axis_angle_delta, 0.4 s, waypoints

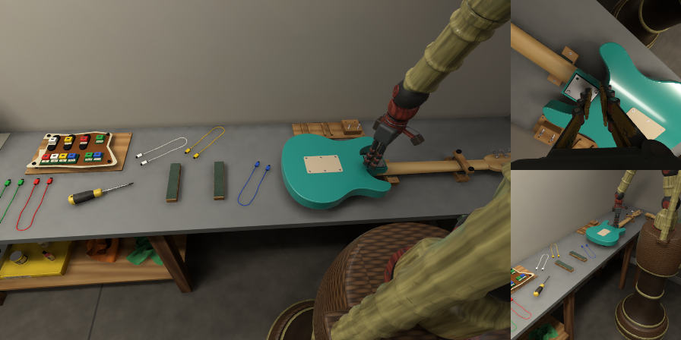R 502 -103 108, 0 0 -100, -63 78 0, 17. Base. Camera -89 362 832, 62 -7 -78, -7 -100 3

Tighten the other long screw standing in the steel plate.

position: 0.4 0.0 0.0; rotation: 0.00 0.00 1.00 56.6
base: 0.1 0.0 0.0
